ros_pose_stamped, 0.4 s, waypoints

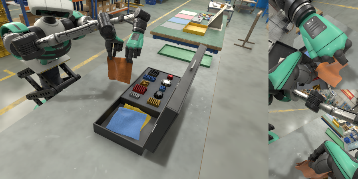R 580 -24 193, 0 1 -100, -22 97 1, 0, tips 14 34 125, 25 47 125, 6 50 126, -10 43 56, -22 42 51. L 679 -2 194, -1 1 -100, -23 97 1, 0, tips 15 -37 124, 25 -52 126, 7 -50 125, -10 -43 56, -22 -42 51. Base. Camera 1052 -680 588, -35 72 -60, 87 49 8
right_pose: {position: {x: 0.5805, y: -0.0236, z: 0.1933}, orientation: {x: 0.113, y: -0.994, z: -0.005, w: 0.000}}
right_gripper: {position: 0.0000}
right_thumb: {thumb_x: 0.0140, thumb_y: 0.0344, thumb_z: 0.1246}
right_index: {index_x: 0.0245, index_y: 0.0466, index_z: 0.1245}
right_middle: {middle_x: 0.0064, middle_y: 0.0499, middle_z: 0.1262}
right_ring: {ring_x: -0.0101, ring_y: 0.0430, ring_z: 0.0560}
right_little: {little_x: -0.0219, little_y: 0.0416, little_z: 0.0509}
left_pose: {position: {x: 0.6788, y: -0.0018, z: 0.1935}, orientation: {x: 0.114, y: -0.993, z: -0.007, w: 0.002}}
left_gripper: {position: 0.0000}
left_thumb: {thumb_x: 0.0155, thumb_y: -0.0366, thumb_z: 0.1243}
left_index: {index_x: 0.0247, index_y: -0.0517, index_z: 0.1256}
left_middle: {middle_x: 0.0066, middle_y: -0.0499, middle_z: 0.1253}
left_ring: {ring_x: -0.0105, ring_y: -0.0433, ring_z: 0.0557}
left_little: {little_x: -0.0220, little_y: -0.0417, little_z: 0.0511}
base: {forward: 0.0000, left: 0.0000, turn_left: 0.000}

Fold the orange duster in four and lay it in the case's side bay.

right_pose: {position: {x: 0.5817, y: -0.0251, z: 0.1946}, orientation: {x: 0.119, y: -0.993, z: -0.004, w: 0.001}}
right_gripper: {position: 0.0001}
right_thumb: {thumb_x: 0.0191, thumb_y: 0.0703, thumb_z: 0.1074}
right_index: {index_x: 0.0179, index_y: 0.0322, index_z: 0.1177}
right_middle: {middle_x: 0.0042, middle_y: 0.0318, middle_z: 0.1152}
right_ring: {ring_x: -0.0100, ring_y: 0.0428, ring_z: 0.0553}
right_little: {little_x: -0.0215, little_y: 0.0416, little_z: 0.0509}
left_pose: {position: {x: 0.6799, y: -0.0031, z: 0.1949}, orientation: {x: 0.120, y: -0.993, z: -0.006, w: -0.002}}
left_thumb: {thumb_x: 0.0195, thumb_y: -0.0716, thumb_z: 0.1073}
left_index: {index_x: 0.0192, index_y: -0.0355, index_z: 0.1177}
left_middle: {middle_x: 0.0042, middle_y: -0.0342, middle_z: 0.1160}
left_ring: {ring_x: -0.0106, ring_y: -0.0436, ring_z: 0.0554}
left_little: {little_x: -0.0216, little_y: -0.0417, little_z: 0.0511}
base: {forward: 0.0001, left: 0.0000, turn_left: 0.000}
